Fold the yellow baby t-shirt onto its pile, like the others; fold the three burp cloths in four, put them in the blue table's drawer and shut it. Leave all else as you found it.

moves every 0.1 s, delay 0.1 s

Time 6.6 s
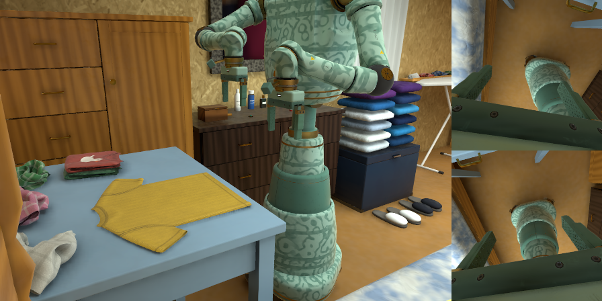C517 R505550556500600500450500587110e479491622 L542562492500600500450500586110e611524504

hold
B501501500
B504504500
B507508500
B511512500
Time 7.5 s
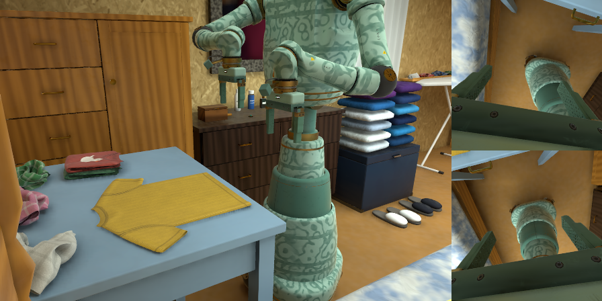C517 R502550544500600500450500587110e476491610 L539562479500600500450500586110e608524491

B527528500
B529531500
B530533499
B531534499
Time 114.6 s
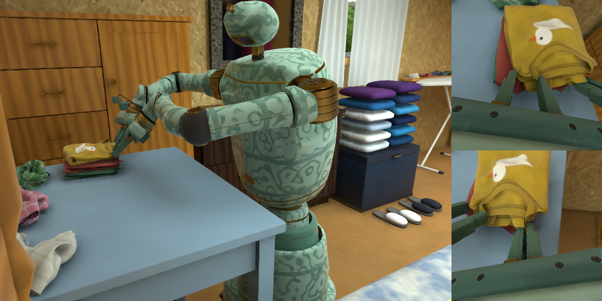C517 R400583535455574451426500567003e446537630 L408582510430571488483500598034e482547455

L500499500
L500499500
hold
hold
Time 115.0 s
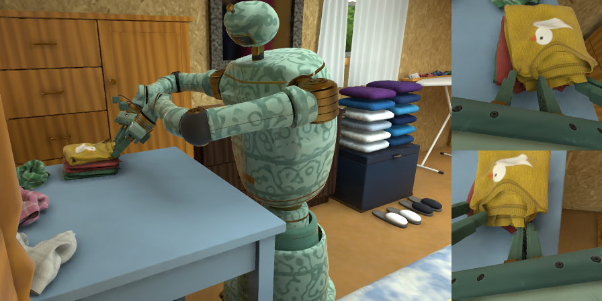C517 R400583535455574451426500567003e446537630 L408582510430571488483500598034e482547454

hold
hold
L500500501500500500494
L500500502500500500490
L500500502
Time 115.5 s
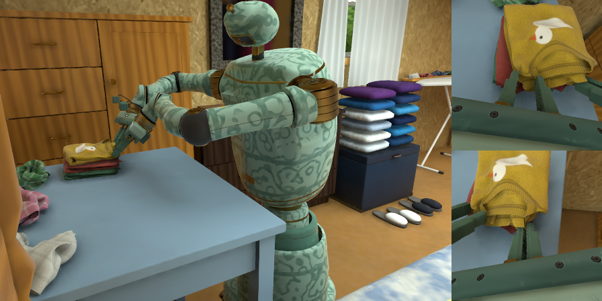C517 R400583535455574451426500567003e446537630 L408582511430571488483500598024e482547455

L500500502500500500493
L500500503
L500500503500500500494
hold
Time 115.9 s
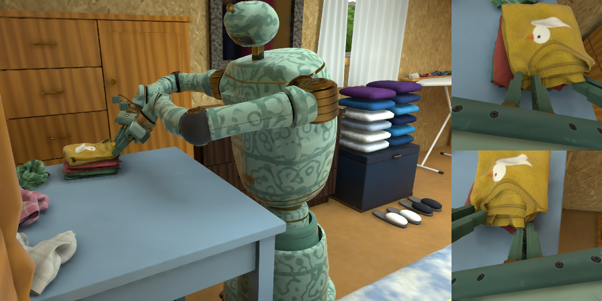C517 R400583535455574451426500567003e446537630 L408582512430571488482500598011e481547456

L500500502500500500497
L500500503
L500500503500500500497
hold
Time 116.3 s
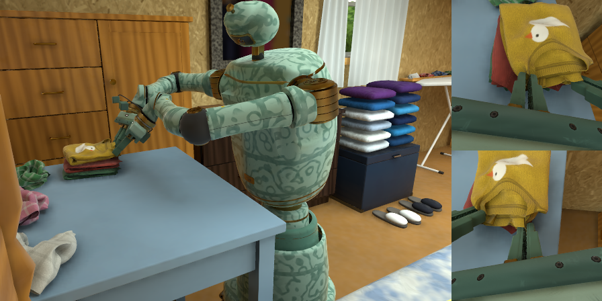C517 R400583535455574451426500567003e446537630 L407582512430571488482500598003e481547457

L500500501500500500505
L500500500500500500495
hold
hold
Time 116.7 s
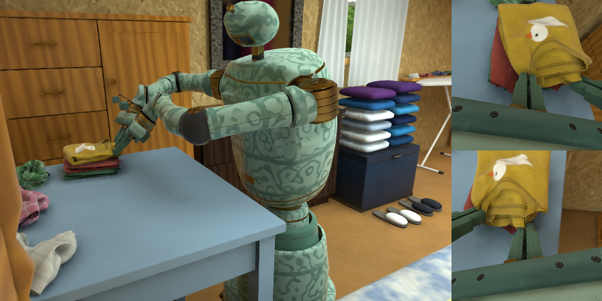C517 R400583535455574451426500567003e446537630 L407582513430570488482500598003e481547457

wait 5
R500499500500501500500 L501498499
R500499500500502500500 L501497497
R501499500500503500500 L502497493500500499500
R501499500500504500500 L503498491
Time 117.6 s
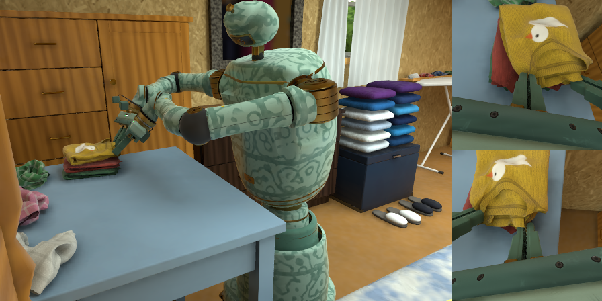C517 R400583535454574451427500568003e445537630 L408581512430571488482500598003e481547456

R500499501500504500500 L503498490
R499499501500504500500 L503499490
R499499501500504500500 L504500490
R499499501500504500500 L505500489
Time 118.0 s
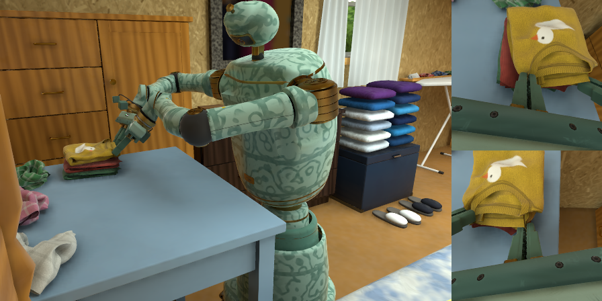C517 R399583535452574454431500572003e444537629 L409581508431571488483500598003e482547451

R500500501500504500500 L505500489
R499500501500505500500 L505501489
R499500502500504501500 L504501490
R499499502500504501500 L504501490
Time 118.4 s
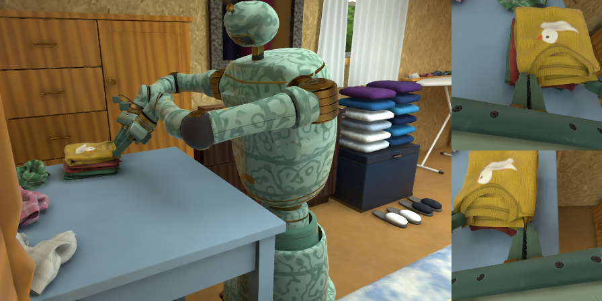C517 R399583535450574456435500576004e444537629 L410581504430571488483499599003e483548448

L504501492
R499499503501503500500 L503501493
R498500503
hold
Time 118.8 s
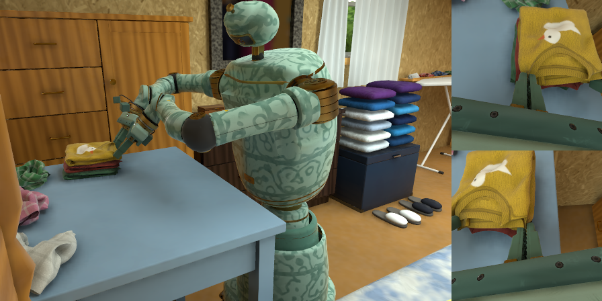C517 R399583534448574458437500578004e443537628 L412581502430571489483499599003e484548445

L501500498
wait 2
R499499502500501500500 L500501499
R499500502499502500511 L499502499499500500512
R498500504 L500502497
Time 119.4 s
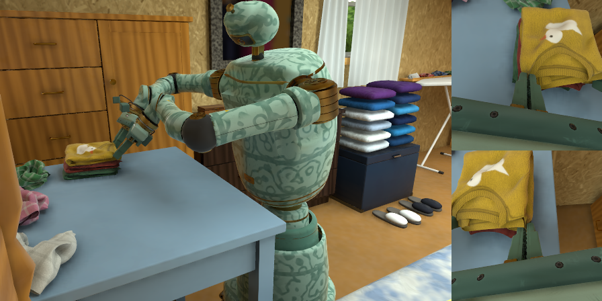C517 R399583535448574458438500578004e443538628 L411582501430571488483499598003e484548445

R498499506 L503500495
R503496507 L507496497
R508492508 L511493500499499500511
R511489508 L515491503e499492498
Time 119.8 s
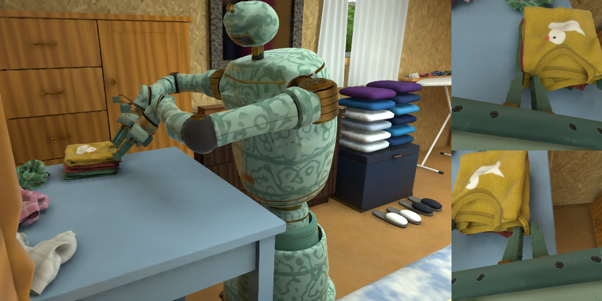C517 R399582537447574459439501579015e445537630 L413581500430571488483500599016e485548443

R512488508501500500503 L515489504500500499500
R509488505501500499500 L513489501500500498500
R504489502502501498500 L511490499501500496500
R502489501503501496500 L509490498501500495500
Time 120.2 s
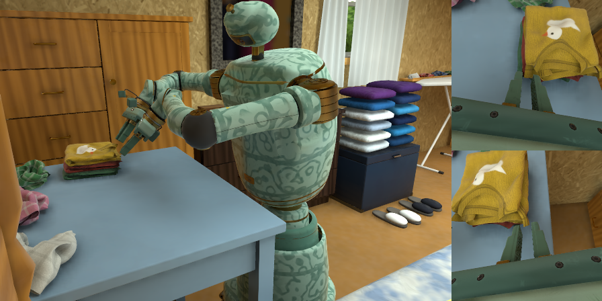C517 R403578540448575460439500579018e447535632 L419577501432572487482501598016e484545442

R502488500504501495500 L509489497501500494504
R502488500504501495500 L509489496501500494500
R502488500503501496504 L510488495501500494503
R503488500503501496500 L509488494501499494500
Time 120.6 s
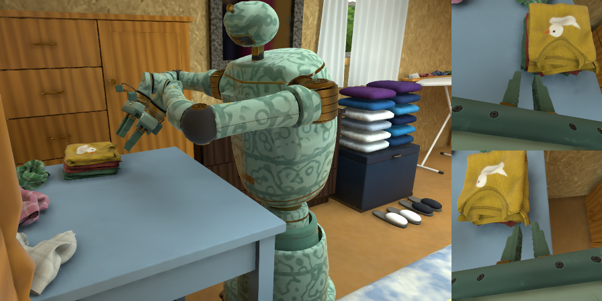C517 R404573540452580464441500580019e445534630 L422573500438577489483500599021e485540440

R503487500504501496500 L509488494501499494500
R502486499504501495500 L509488493501500493500
R503486498503501495500 L509487492501500493503
R503487498503501496500 L508487492500500494500
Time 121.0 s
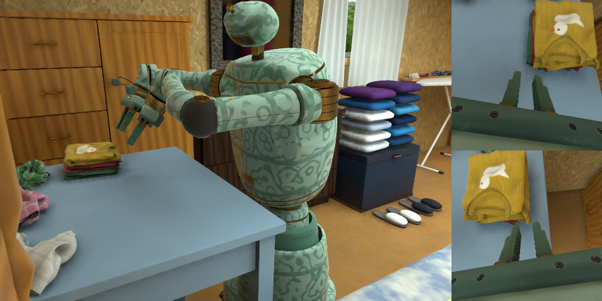C517 R405568540457585469442500581022e441533626 L426568497445583490483500598024e485535438

R503488499503501497503 L507489493500500495500
R502490499502501497500 L505491494501500496500
R501493499502501498500 L504493495
R501496499 L502496498500500499500
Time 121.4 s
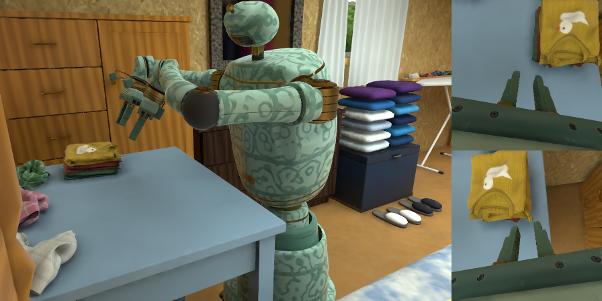C517 R405563539461588472443500582025e439531623 L429564494450586491483500598024e486531435

L501498500
hold
hold
R503498499500499500500 L504498490500499499504
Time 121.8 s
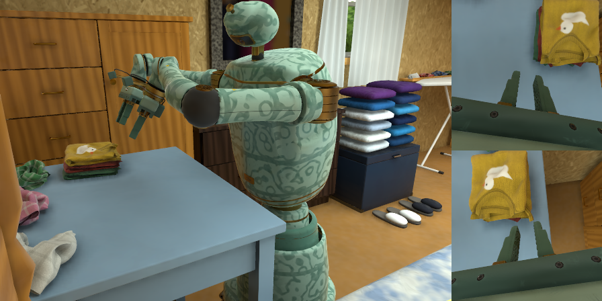C517 R406563539461588473443500582025e438531623 L429563494451587491483501598024e486531436

R505497497500497500500 L508495479501498498510
R509496493499495500500 L511493466501497497500
R511496490499494500503 L512492459501496496506e517497470
R512496488500494501500 L511491454501495496500e520498469
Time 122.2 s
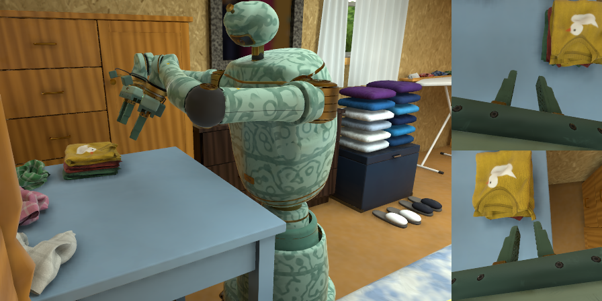C517 R407562537462588471440500580025e438531623 L432561486453588490480500598034e490529429

R512496485500493501500 L510492453501495495507e521497470
R513497482499493500500 L508493454501495495500e521497473
R514498481499493500500 L506494454501495495506e521500475
R514498480499494501500 L504495454501495496500
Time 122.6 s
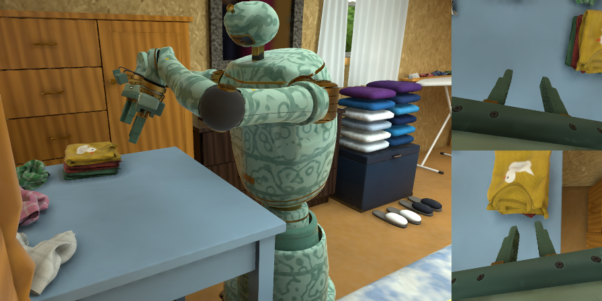C517 R413561530465587467432501573028e434530618 L436558465460591489473500596053e500529414

R514499478500494501503 L503496455501496496507
R514499477500493500500 L501497456501496496500
R515500475499493500505 L500498457501495495500
R515500473498491501500 L498499457501494496500
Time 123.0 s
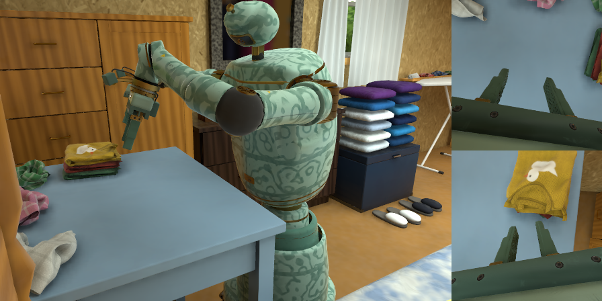C517 R419560521467587463425500566033e429529610 L437557446466593489467500595060e508529407

R515501470498490501500 L496499457501494496505
R514503466497489501500e488502475 L493500457501494496500e504505497
R512506462497488501505e488505472 L490501457502494496500
R512508457497488501500 L487503457502494496500
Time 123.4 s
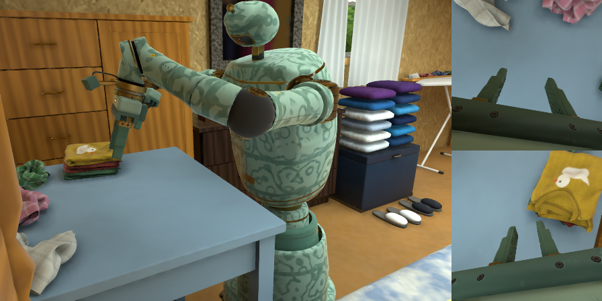C517 R425561508472585456416501555038e424530599 L435557428473596488460500592065e510530405

R512509454497488502500 L485502457501494496504
R511510455497489502500 L484502460501495497500
R509509459497490501503 L484502465501495497500
R508507466497492501500 L487502473500496498500
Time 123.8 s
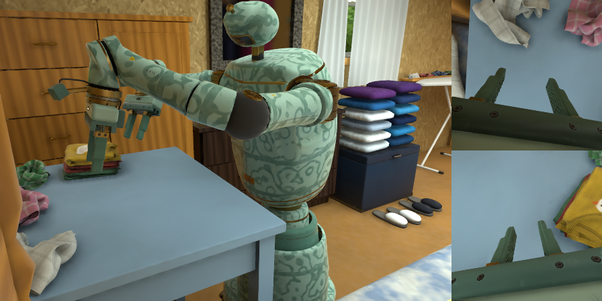C517 R429566489478583450409500540041e420535583 L429558410480597490453499588069e506530409

R505505476498495501500 L491502481499497499500
R503502488 L495500490
R502501496499499500500
R501500500
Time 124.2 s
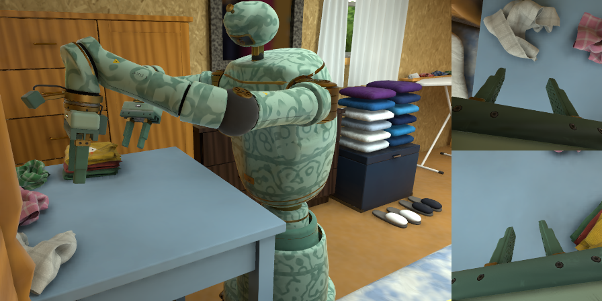C517 R431568481481582447406500535041e420537577 L425559403482598490450500586069e503529411

L501500501500500500500
L501500500
hold
L500499501500499500497
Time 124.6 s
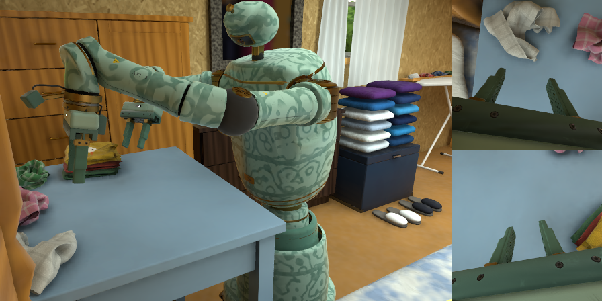C517 R431568481481582446406500534041e420537577 L425559403482598490450500586069e503529411

L499502502500497501500
L498506502501493501492
L496512503502489502500
L495515505502485503492
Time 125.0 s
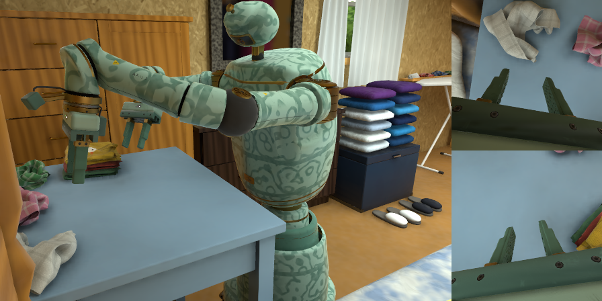C517 R431568481481582446406500534041e420537577 L425561404482598489444499583058e503531412

L495517505503484503500
L495517504503484503492
L495517503503483503500
L496517504503483504492
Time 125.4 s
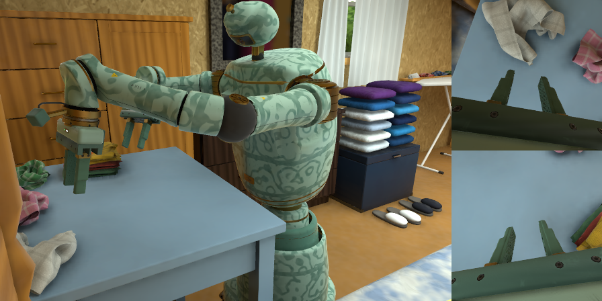C517 R431568481481582446406501534041e420537577 L422568405481598489426493567042e502534412

L496518503503484504500
L496518502502484503495
L496518502503484503500
L496519502503483503497
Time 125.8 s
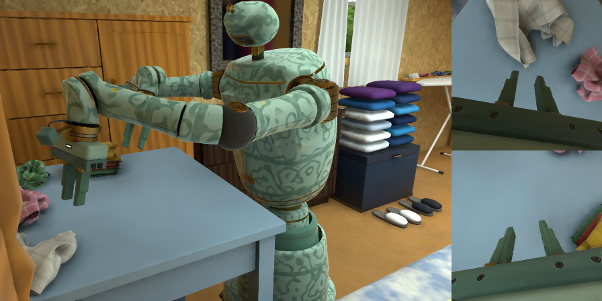C517 R431568481481582446406500534041e420537577 L420576406479597488413488547029e502538412

L497519501503483502500
L497519501503484502500
L497518500503485502500
L498516500503487502497
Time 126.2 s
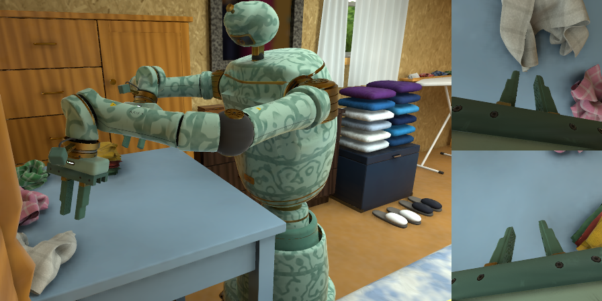C517 R431568481481582446406501534041e420537577 L418584407479597487405483524026e501542414

L499512500502490502500
L499508501502493502500
L500504500501496501500
hold
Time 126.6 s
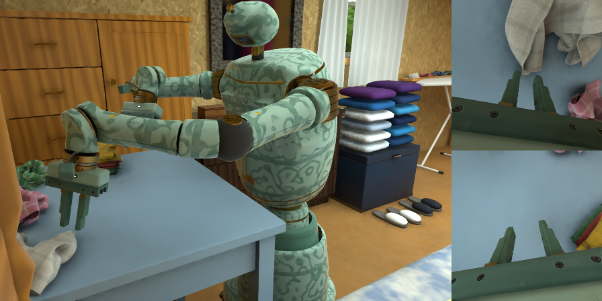C517 R431568481481582446406501534041e420537577 L418589407479597488403480510023e501544414

hold
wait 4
L501498501
hold
hold
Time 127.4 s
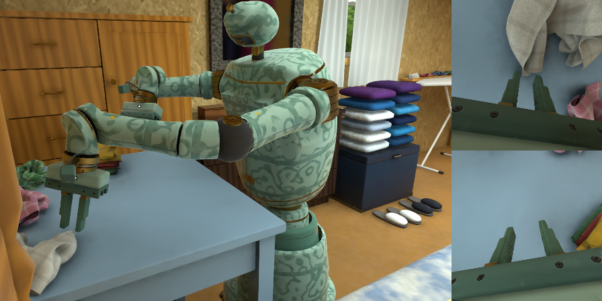C517 R431568481481582446406501534041e420537577 L418590407479597488402480510023e501544414

hold
L500502500
L500504500
L500504501
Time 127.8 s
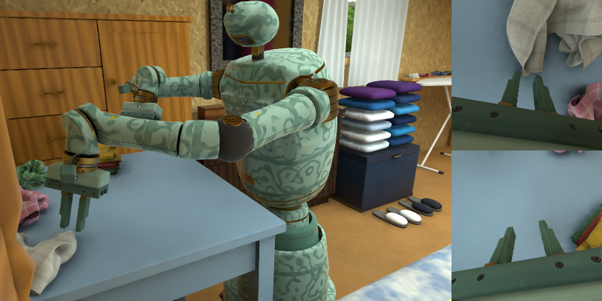C517 R431568481481582446406501534041e420537577 L418590407479597488402480510023e501544414

L500504501
L501504501
L501504501
hold
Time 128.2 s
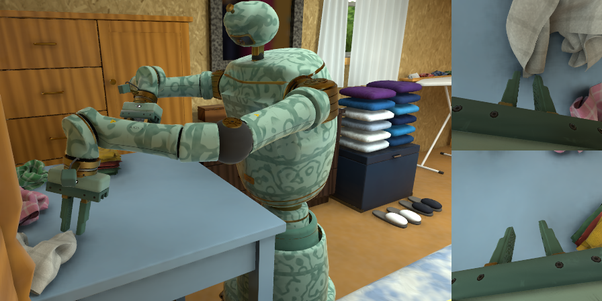C517 R431568481481582446406501534041e420537577 L418592407479597488402480510023e501545414

L500500500
hold
hold
L501500501
L501501501
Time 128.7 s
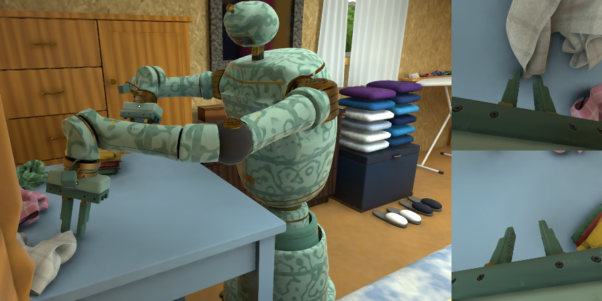C517 R431568481481582446406501534041e420537577 L418593407479597488402480510023e501545414

L501503500
L500502500
L500502500
hold
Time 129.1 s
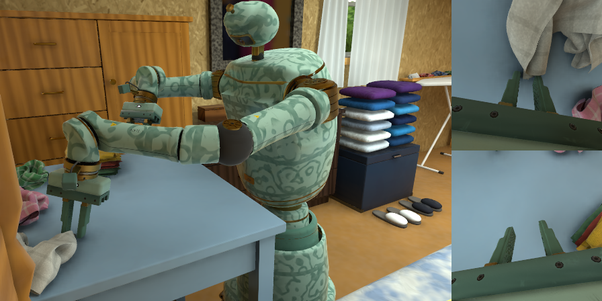C517 R431568481481582446406501534041e420537577 L418594407479597488402480510023e501546415

L500501500
L500501500
L500502500500499500495
hold
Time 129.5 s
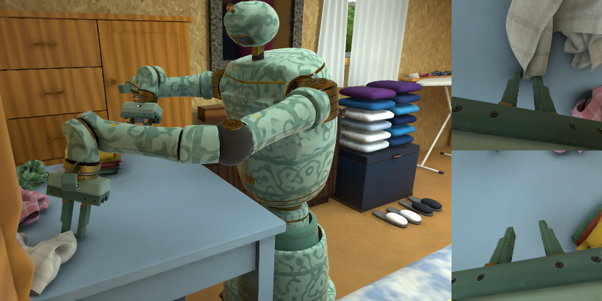C517 R431568481481582446406500534041e420537577 L418594407479597488402480510017e501546415

L500501500
hold
L500501500500500500496
hold
hold
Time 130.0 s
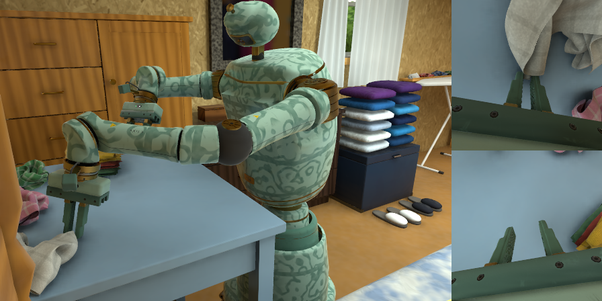C517 R431568481481582446406501534041e420537577 L418594407480597488402481509014e501546415

hold
hold
hold
hold
hold
hold
L500501500
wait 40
L500501500500500501496
hold
hold
L500501500500500500497
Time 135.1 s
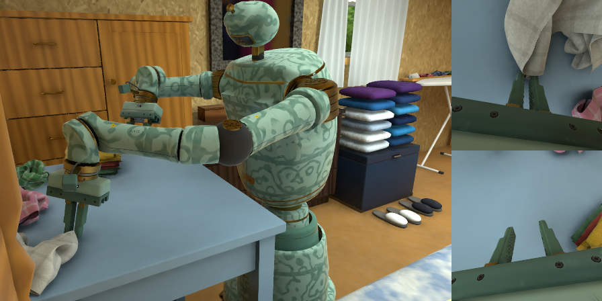C517 R431568481481582446406500534041e420537577 L418594407479597488402480509010e501546415

hold
L501500500500500500506
L500501500
hold
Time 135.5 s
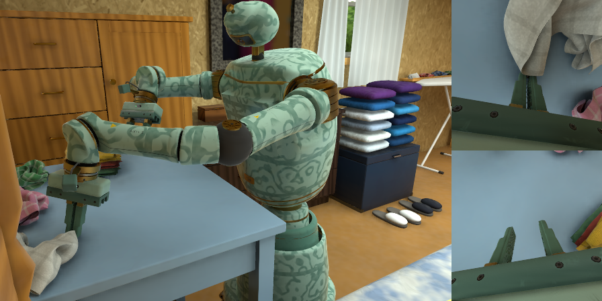C517 R431568481481582446406501534041e420537577 L417594407479597488402480509010e501546415

L501501500500500500497
hold
L500501500500500500506
L500501500
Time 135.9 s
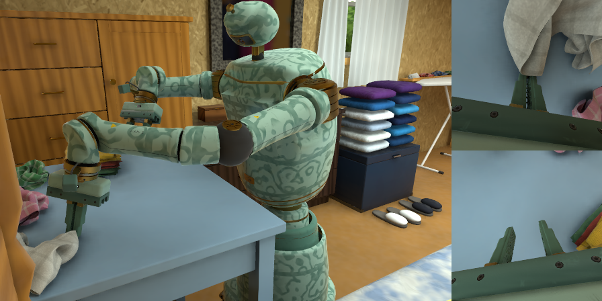C517 R431568481481582446406500534041e420537577 L418594407479597488402480509004e501546415

hold
hold
hold
hold
hold
hold
L501501500
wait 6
L501502500
L501502500500500500497
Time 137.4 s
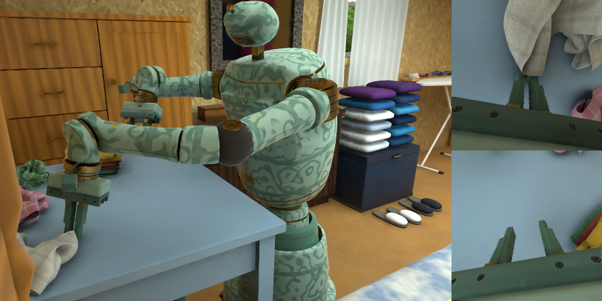C517 R431568481481582446406500534041e420537577 L417594407479597488403480509009e501546415

hold
L500501500500500500504
hold
L500501500500500500495
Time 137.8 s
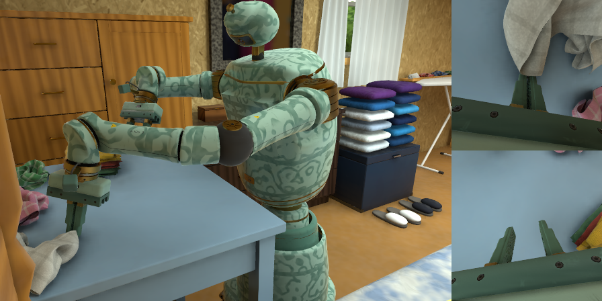C517 R431568481481582446406501534041e420537577 L418594407479597488402480509004e501546415

hold
hold
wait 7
R500500500500500500508 L502492500500501500500
R500500500500500500525 L504483500499502501500
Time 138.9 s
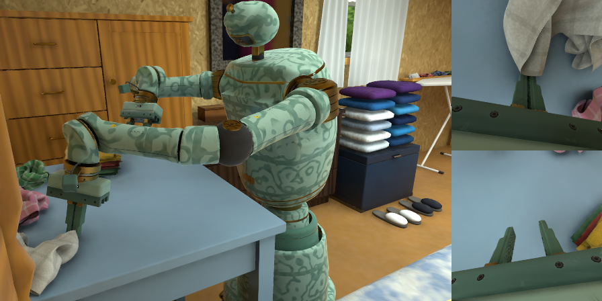C517 R431568481481582446406500534041e420537577 L418594407479597488402480509002e501546415

L507470501498504502500
R501499501500500500515 L509463501497505502500
L510462502497505502500
L510464503496506502500
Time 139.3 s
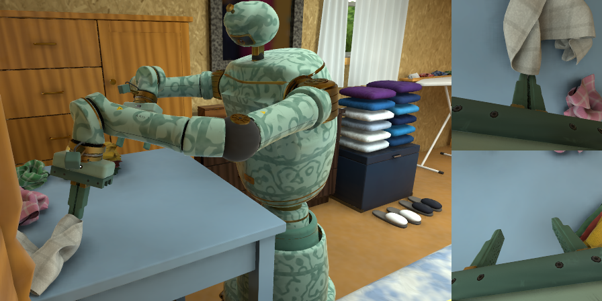C517 R431568481481582446406501534081e420537577 L420582407475596486404478516002e504542411

L510466504493508502500
R501499500 L511467505490510501500
L512469506489511500500
L512470506488511500500
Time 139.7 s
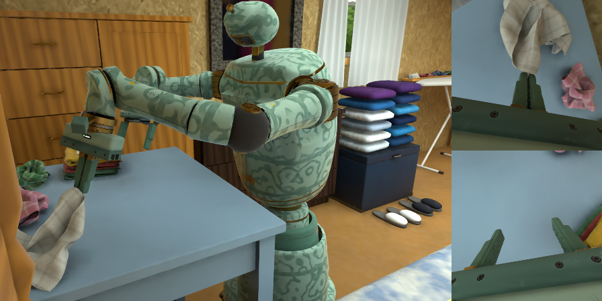C517 R431568481481582446406501534081e420537577 L425567409470593477408478532002e509535406

L513471506488511500500
L513472507488511500500
L513473507489511500500
L513473508489511500500
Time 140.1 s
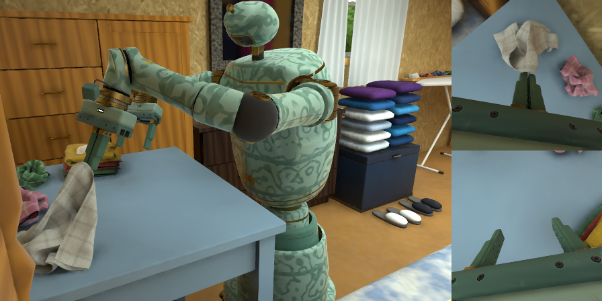C517 R431568481481582446406501534081e420537577 L430555412465587467415485550002e512529404

L514474508489510500500
L513473508488511500500
L513473508488511500500
L512473508489511501500
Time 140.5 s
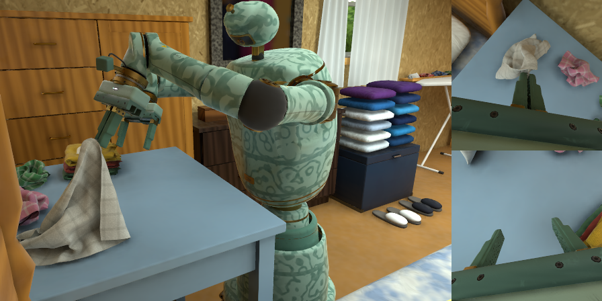C517 R431568481481582446406501534081e420537577 L436544415459581458424494564002e516523402

L511473509490511503500
L510472509492511505500
L509471510493512507500
L508470511495512508500
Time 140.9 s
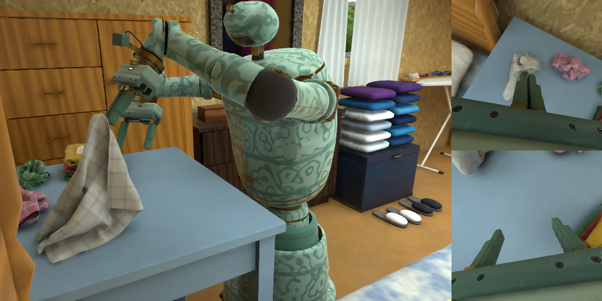C517 R431568481481582446406501534081e420537577 L440532419446572456435498576002e520520400

L508471511495512509500
L508471511495512509500
L508472512495512509500e507504496
L507471513495512509500
